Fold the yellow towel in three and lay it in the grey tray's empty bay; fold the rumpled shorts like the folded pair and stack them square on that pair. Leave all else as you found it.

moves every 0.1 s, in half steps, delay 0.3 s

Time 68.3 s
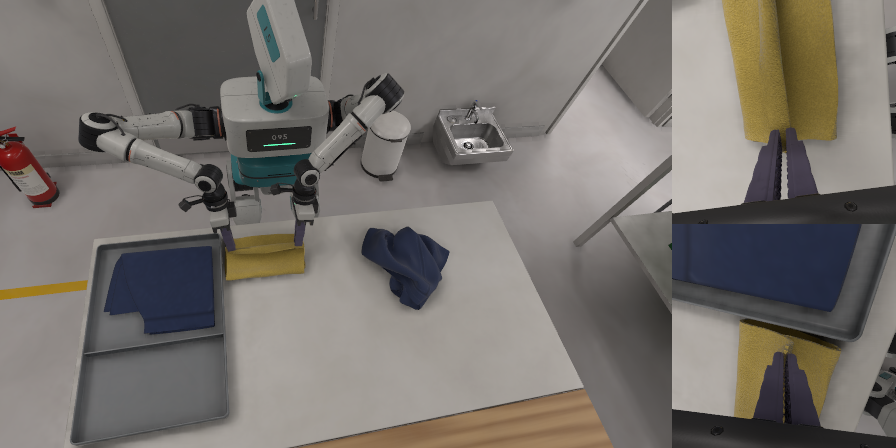C556 R447789410516596475480528594003e365707443 L498789419495596471480528594007e549678473

R494522518 L498524516498500499500e473496499
R496514512 L500514510
R498508506 L501506506
R497504500500502500500
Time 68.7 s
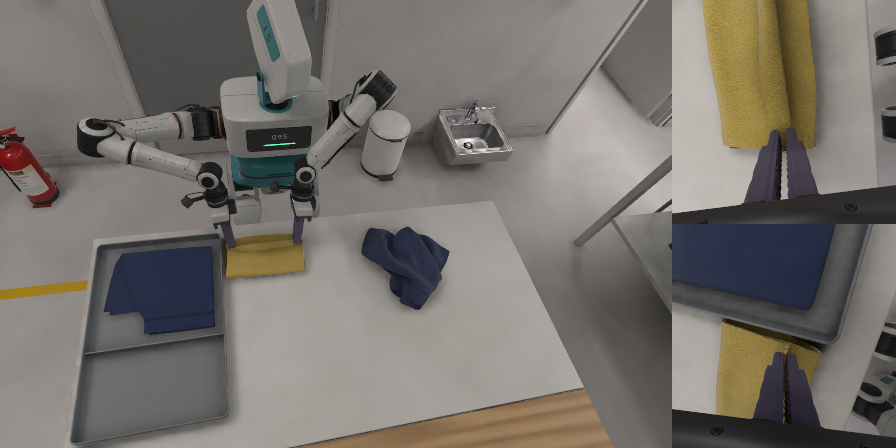C556 R446795416517595473479530593003e363712442 L497795424495595468480530593007e544677473

R498502499
hold
R500500500499500502511 L503502500501500498507
hold
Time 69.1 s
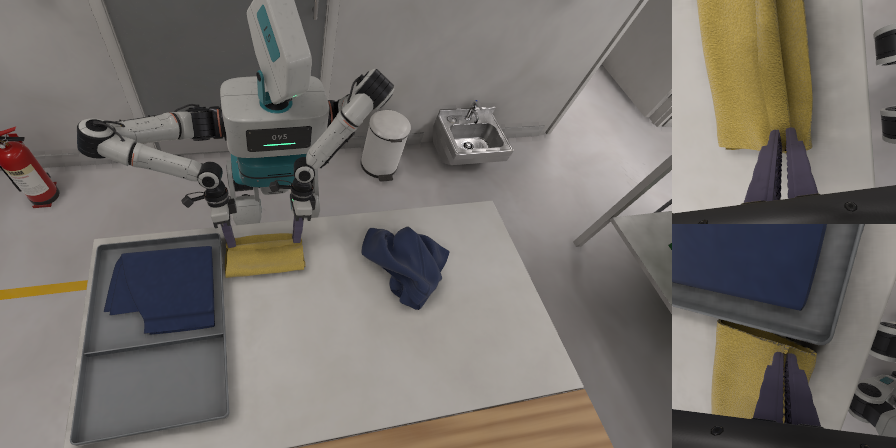C556 R446796416517595473480531593003e362712442 L497796425495595468480531593007e543677473

R498500499500500500523 L500500500500500497519
R499498502 L499498502
R499496504500500500511 L498496503500500500500
R498494506 L498494506
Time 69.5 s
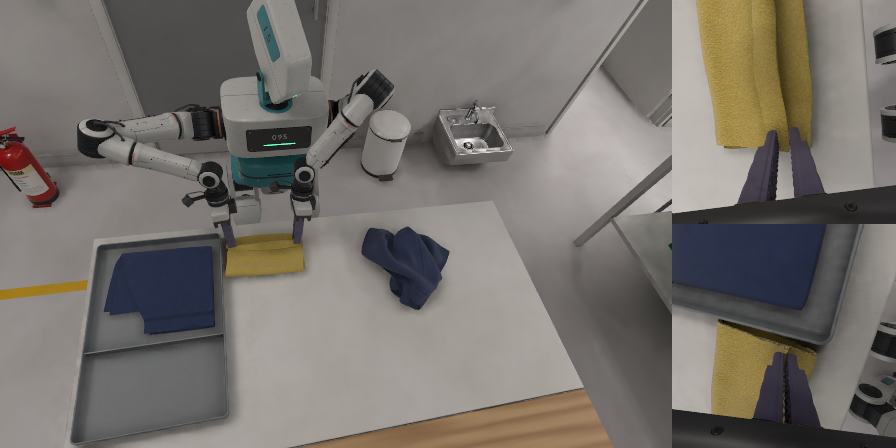C556 R446796416517595472480531593017e363712442 L497796425496595468480531593026e543677473

R498492509 L498492509
R497490513 L497490513
R496486515 L496486515500500500503e516498505
R496478515 L496480515500500500503e530504503
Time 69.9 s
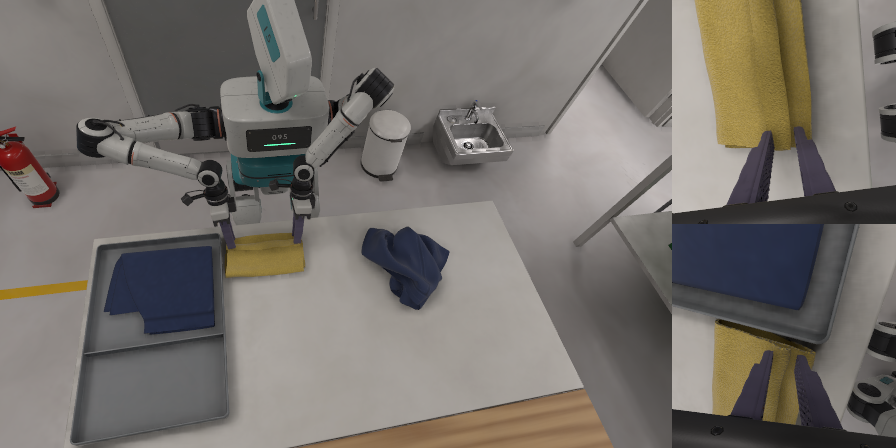C556 R446795418517595472480531593028e362712443 L497795426496595468480531593026e543676474

R497470513500500500504 L497472513500500500506e531500509
R500464507 L500464507
R501460498502500501512 L500458497500500500508
R503462490 L501462488
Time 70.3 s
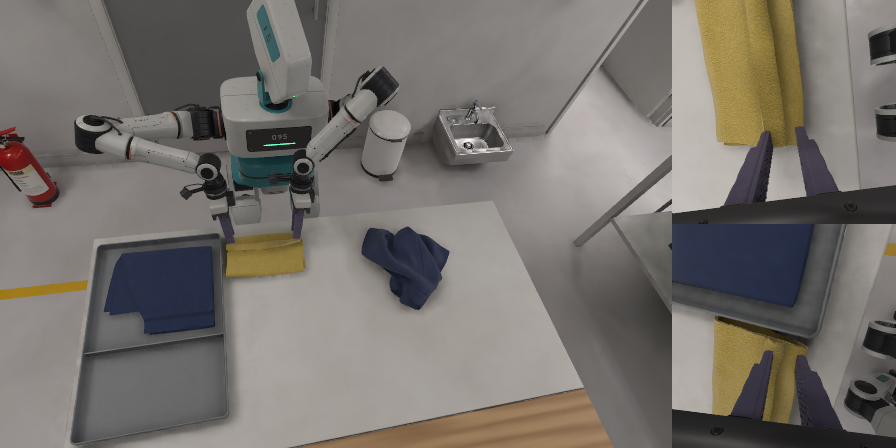C556 R445790421517595472480531593028e360711446 L496790429496595468480531593032e548676476

R504468485 L504468485
R501480488 L503482490
L500494497
hold
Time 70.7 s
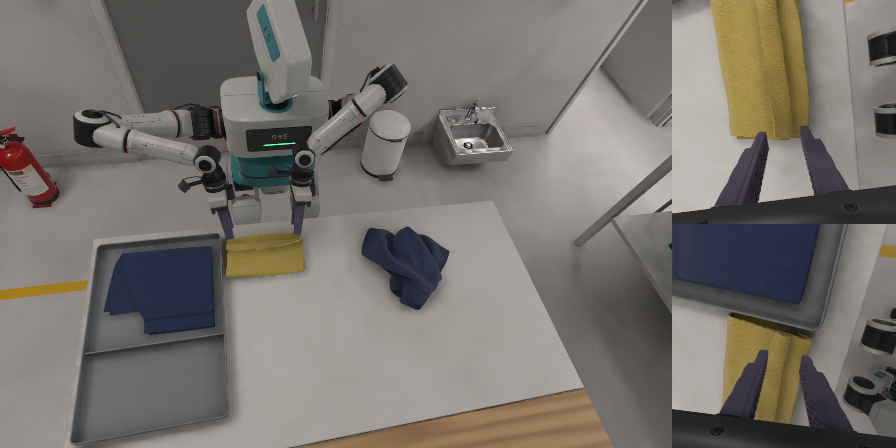C556 R445782419516595473480530593040e360708447 L497782428496595468480531593040e554675479

L500500500
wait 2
R502500497 L500500497
R503500492501500498500 L500500493502500501500
R505502484 L501502486503500502500
R507504478504498498500 L501504478505500504500
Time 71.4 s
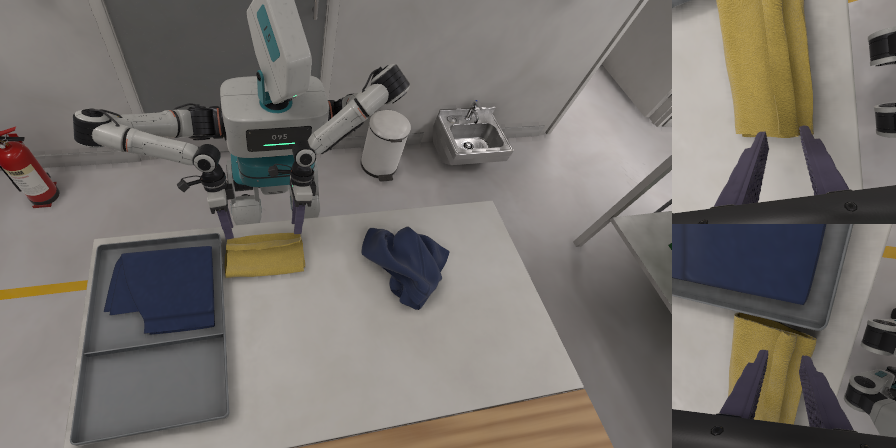C556 R445781419516595473480530593040e361708447 L497781427496595468480531593040e554676479

R508506473507498498500 L502506474505500504500
R509508472507498498500 L502506471505500504500
R509508472506500499500 L501508473505500504500
R508510473506500499500e514496488 L502510474505500504500
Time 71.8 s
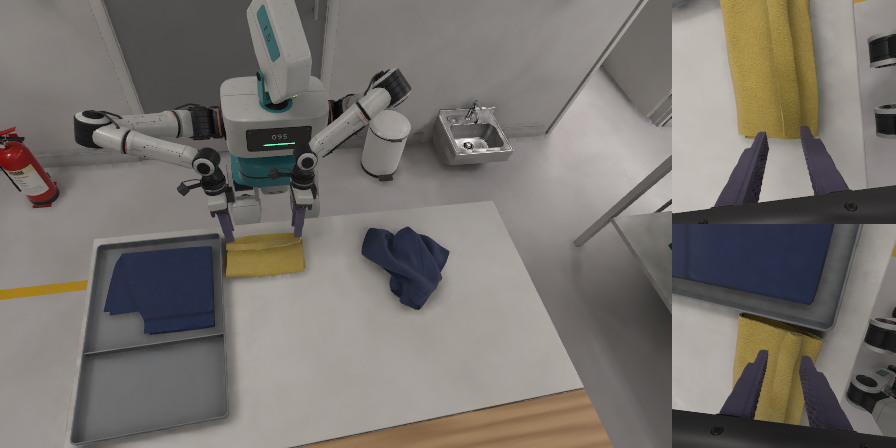C556 R447782415518595475480528594040e362709445 L497782424494595471480528594040e557679475

R509512474507498498500 L501512476505500504500
R509512474505498496500 L501514476505502504500
R508514476504500498500 L501514476505502504500
R507516475 L501516476
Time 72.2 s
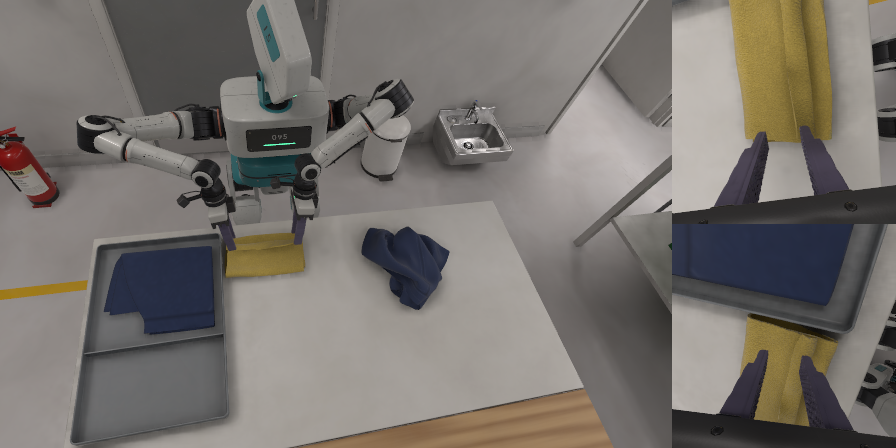C556 R449784409519596480479524595040e365709442 L497784418492596474479523595040e559684470

R507520475 L501520476
R507524475500500500500 L501524476e488510483
R506526479 L501524478
R504526485 L499526484
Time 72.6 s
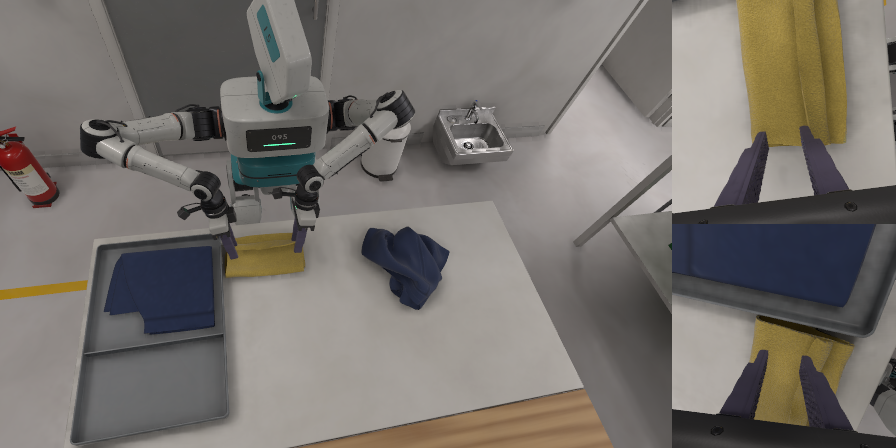C556 R450787403520597483479521596040e367710439 L498787412489597477479520596040e559688466

R501526498 L498526496
R499526512 L497526510
R495518519 L497518520
R495508524 L496508525
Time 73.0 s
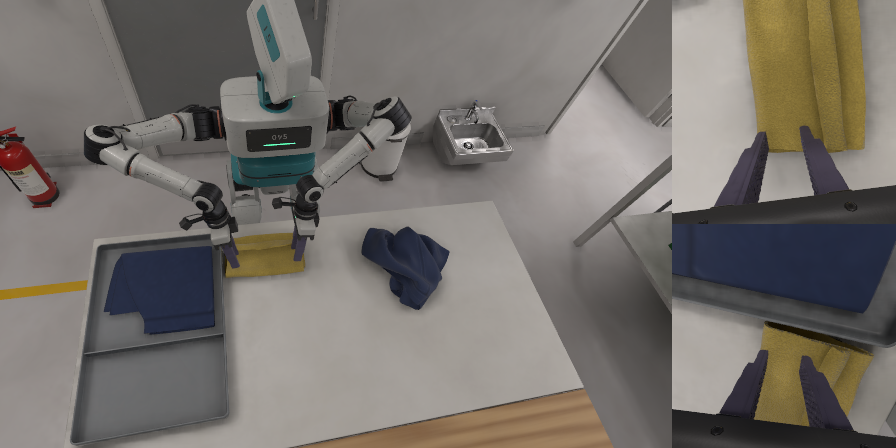C556 R452793399520597483479521596040e369712436 L498793408489597477479520596040e557690462

R494502528 L495502526
R493500532500500500503e489498512 L494500528
R493500532500500500503e490494513 L493500530
R495500534500500500504 L494500531500500500504
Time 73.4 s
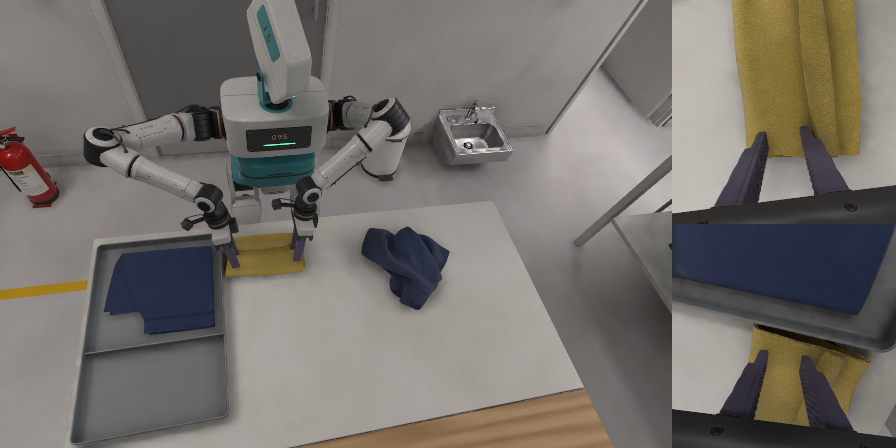C556 R451796404520597483479521595040e367713437 L497796413489597477479521596040e556689463

R495500534 L494500531
R493500532500500500503 L494500528500500500507
R491500531 L494500528
R491498531502500501503 L494498528
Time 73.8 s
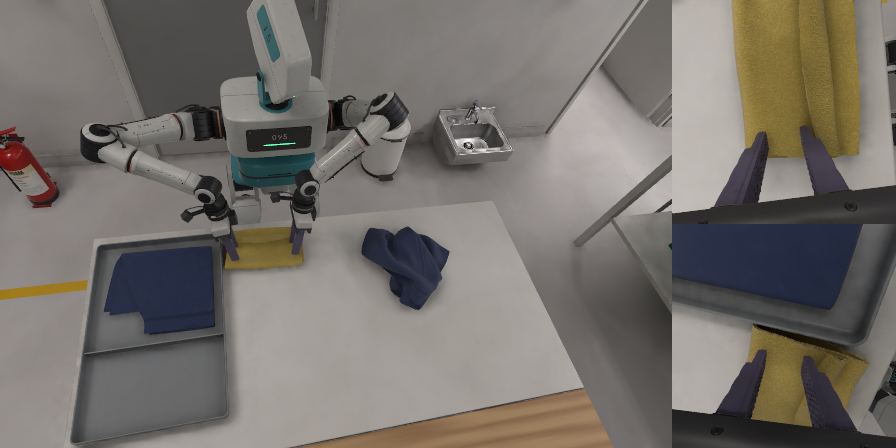C556 R449796411520596483479522595044e364713440 L495796419490597476479521596040e555686466

R495498529 L495498526
R496498525 L497498520502500501503e493488510
R497500518 L496500515e492490507
R497500510 L496500509e495496504
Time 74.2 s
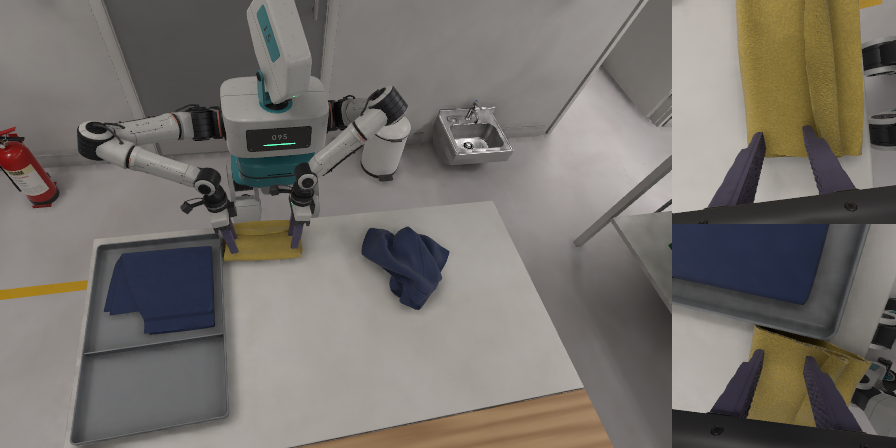C556 R447796418520597483479521595050e362713442 L494796425489597476479521596047e554683468

L499500504e499500502
hold
hold
hold
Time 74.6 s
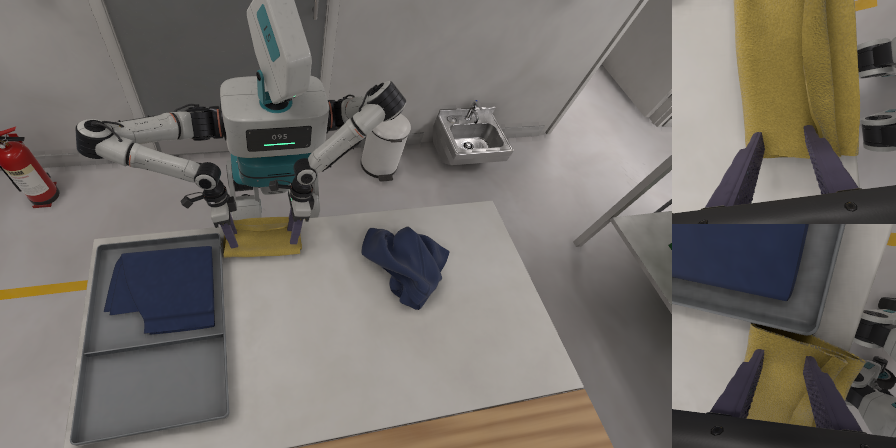C556 R447796421520597483479521596050e361713443 L493796428489597477479520596050e552682469

R500502500503500500500
R500502500504500501500 L500502500504500501500
R500504500509500502500 L500504500509500502500
R500504500513500503500 L501506498513500503500
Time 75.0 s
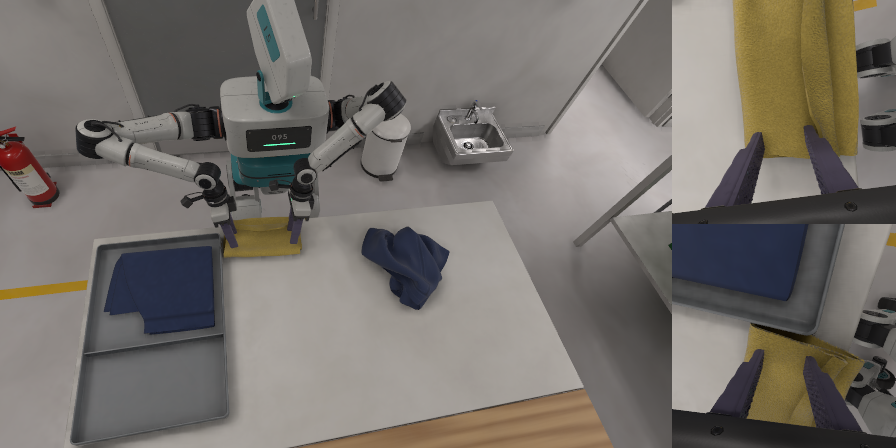C556 R447796421520597484479520596050e361713443 L493795428489597477479520596050e553682469

R500506500516500502500 L501506498518500503500
R500506500518500503500 L500506500519500505500
R500506500519500505500 L500506500518500503500
R500504500519500505500e521494483 L498506499518500503500
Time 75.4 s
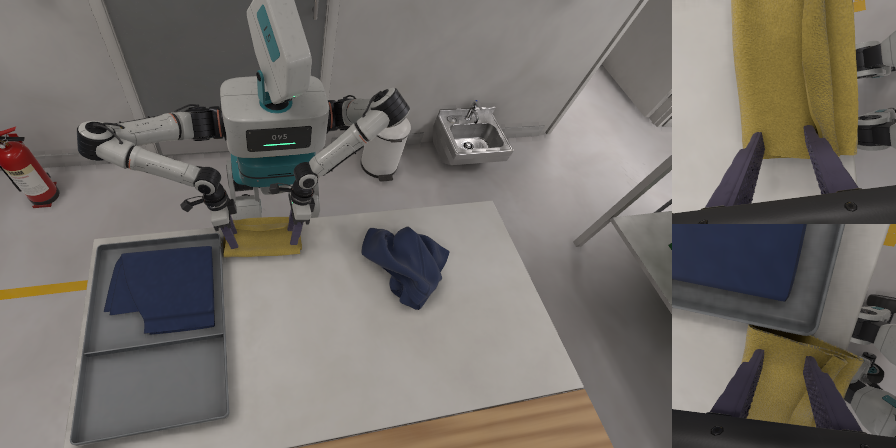C556 R447797421518598492479511597050e363714441 L494796428487598486479511597050e557687465

R500504500518500503500 L498506499518500503500
R500504500515500504500 L500504500515500504500
R500504500510500503500 L500502500510498503500
L500502500
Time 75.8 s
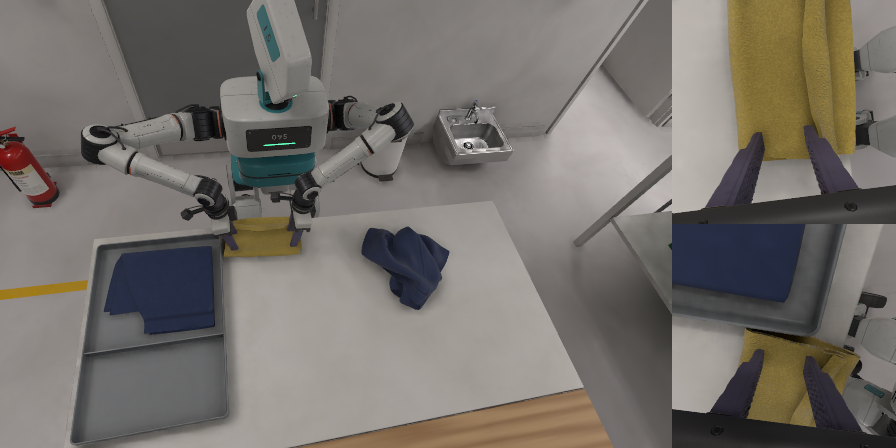C556 R447798421515599506479497598050e367713437 L493798428484599500479497598050e561694461

R500502500503500500500
L500502500
hold
hold
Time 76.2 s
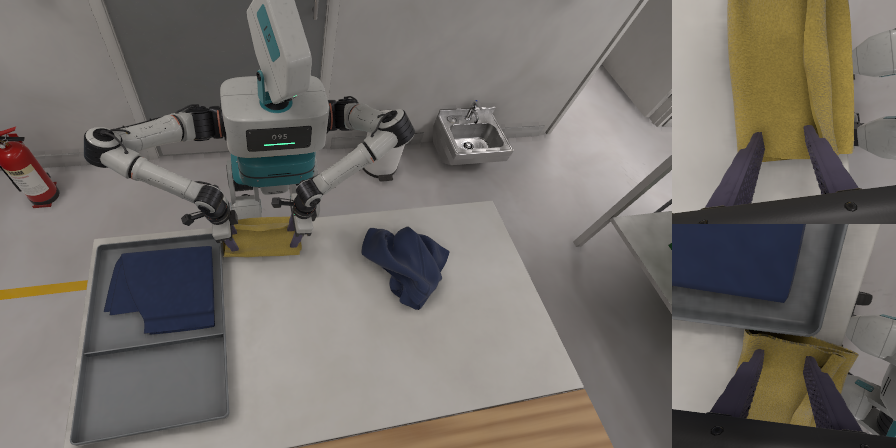C556 R447798421514598512479492597050e368713436 L493798428483598504478492597050e562697459

R499500502504500501505 L500500503506500502505
R499498504509500502510 L499500504510500503510
R499498504513500503500 L500498503513500503500
R499498504513500503516 L499496502512500501506
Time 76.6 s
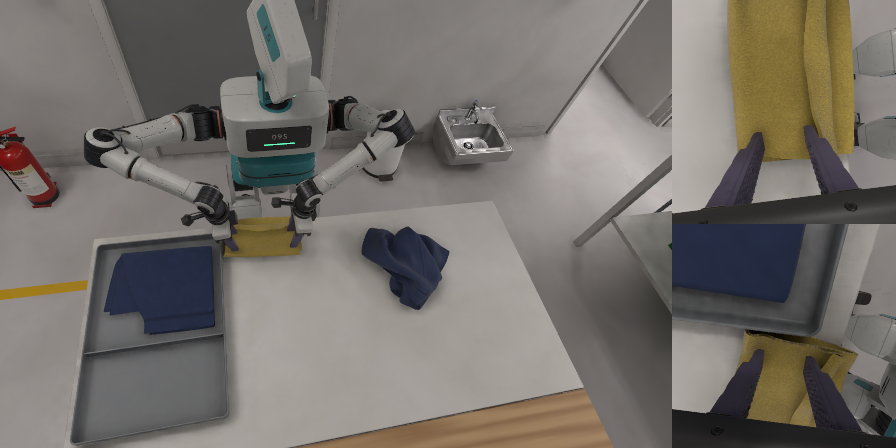C556 R447798421514598513479490597050e368714436 L493798428483598506478491597050e562697459

R499498502510500503500 L499498502512500501500
R500498500509500502505 L499498502510500503505
R499498502509500502500 L500498503510500503500
R499498502509500502507 L499498502509500502507
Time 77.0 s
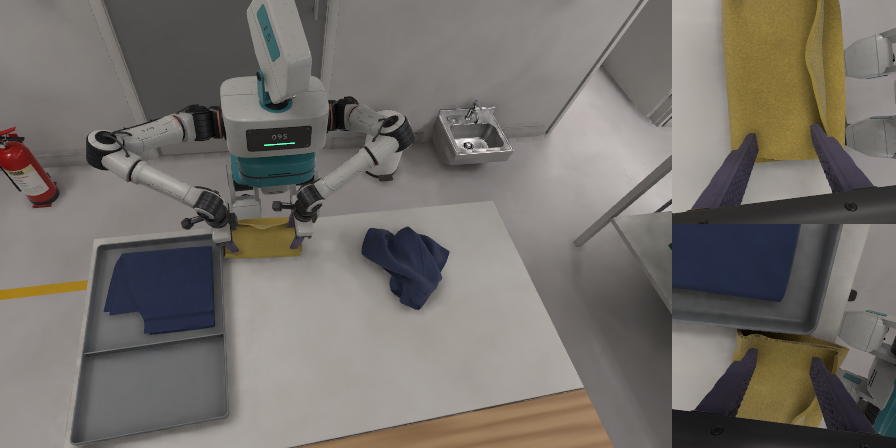C556 R447797422512597521479482596066e370714434 L493797428481597514479482596066e563701457

R500498503506500502500 L499498504
R499500502503500502506 L499500504504500501506
R499500504 L499500504
R499500504502500501509 L500500503502500501508
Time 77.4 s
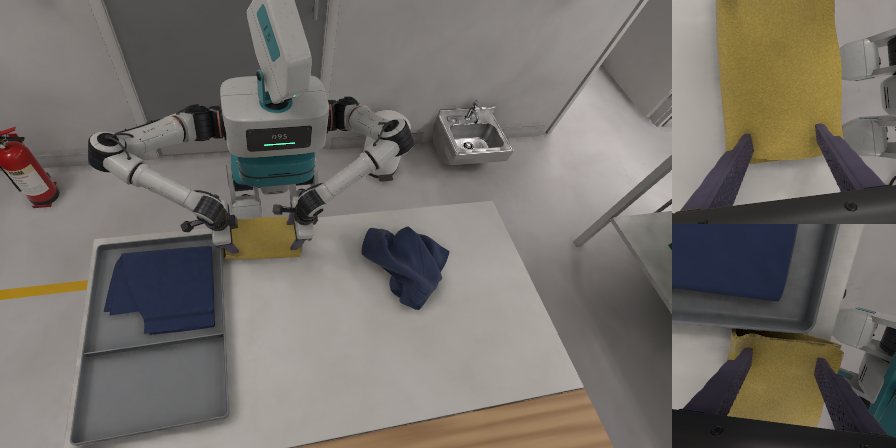C556 R447796422511596526479476595078e372714433 L493796429480596519479477595078e563702456

R498500506500500500500 L499500504498500499500
R498502506496500499508 L498502506496500499508
R498504506494500498500 L500504507496500499500
R498504506496500499506 L500504507496500499506
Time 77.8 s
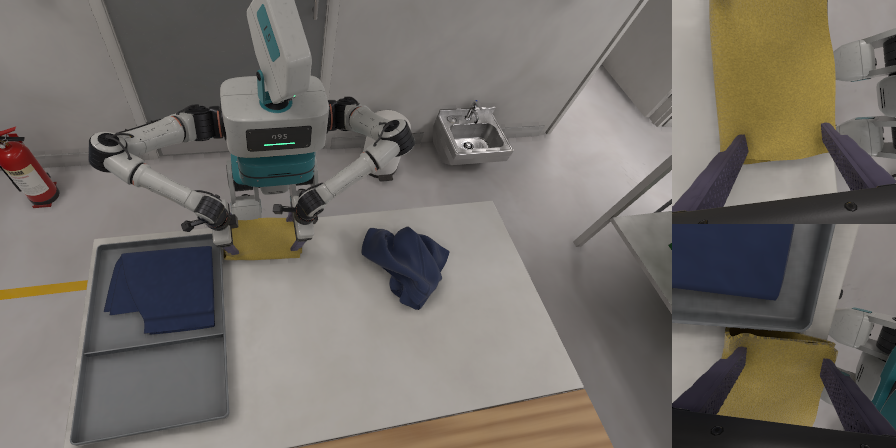C556 R446796423510596527479476595092e372714433 L493795430480596519479476595092e563702457

R498504506496500499500 L499504504494500498500
R499504504491500498506 L499504504494500498506
R499506504491500498500 L498506506493500500500
R499506504494500498500 L499506504493500500500
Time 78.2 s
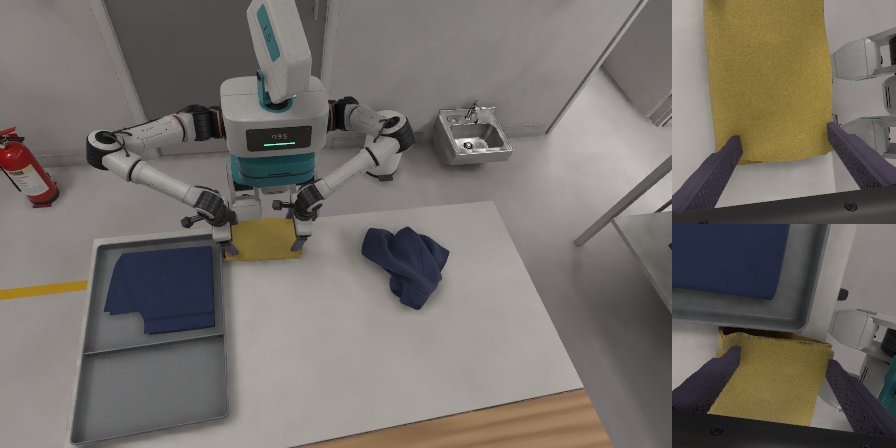C556 R446796425511597522479480596106e370714435 L493796431481597515479481596106e563700458

R500504503496500499500 L500504503496500499500
hold
hold
hold
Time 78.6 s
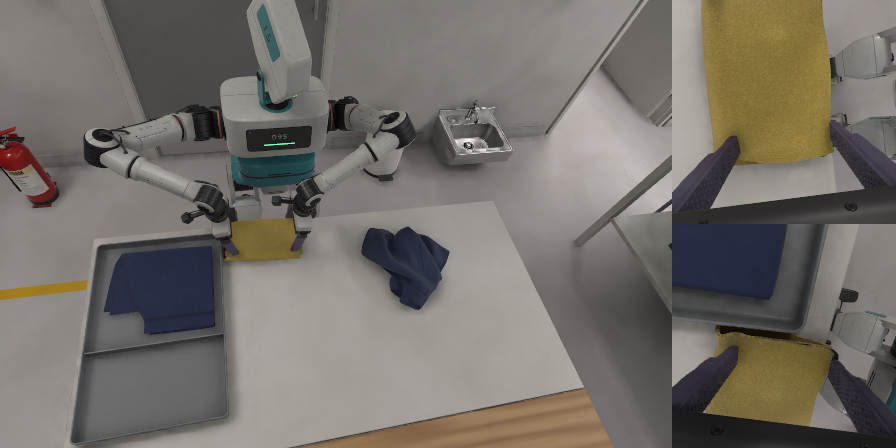C556 R446797425513598517479486597112e368714436 L493796432482598510479486597112e563698459

R500500497 L501502498
R500502493e507494498 L502502494
R504502485 L504502488
R507502478 L506502482
R509502472 L507502475
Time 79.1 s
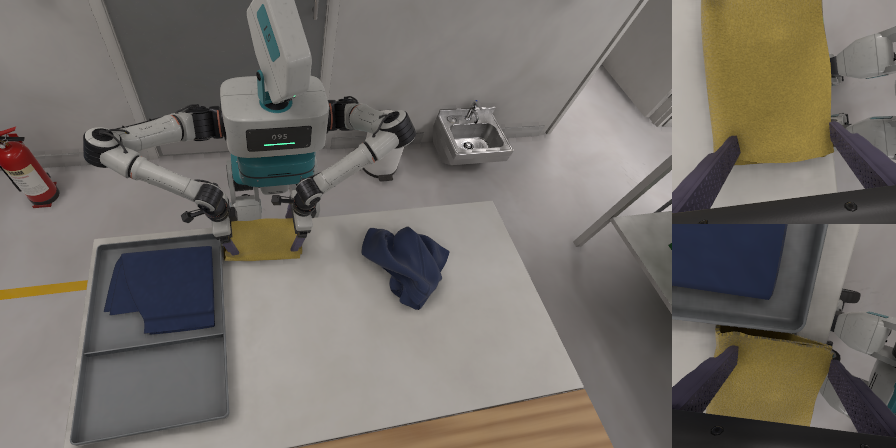C556 R446797425513598516479487597112e368713436 L493797432482598509479487597112e563698459

R510502467503500500500 L509502472
R508502466 L510502470
R508502466 L507502470
R510502467 L507502470503500500500
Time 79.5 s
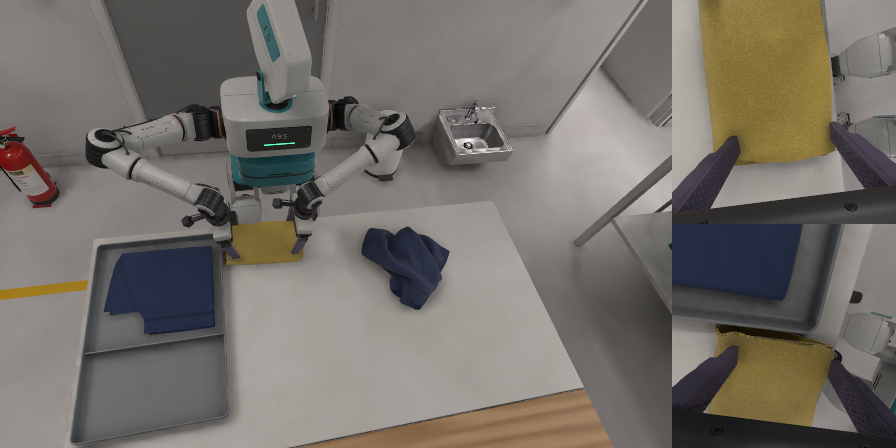C556 R448797420513598517478486597112e371713434 L494797428482598510479486597112e563700458

R510502467 L509502472e492508491
R509504469 L508504473
R507502475502502501500 L507504478
R506502482 L505504484
